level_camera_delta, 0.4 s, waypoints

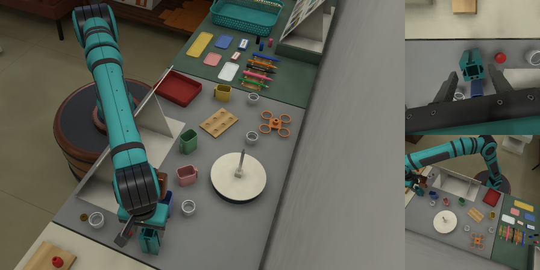R -119 814 339, 0 100 0, -99 0 17, 61. Base. Camera 932, 2 78 63, 100 -3 0

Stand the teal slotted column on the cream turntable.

R500529500 B500500500
